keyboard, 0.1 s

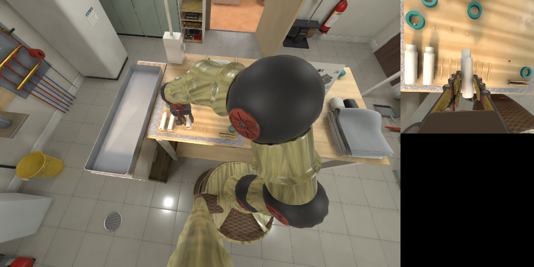R -69 693 372, 15 98 10, 99 -16 3, 29. Base. Camera 796, 0 92 38, 100 0 0

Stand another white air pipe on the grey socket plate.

> d15 r5 s2 k1 q3 l3 x29
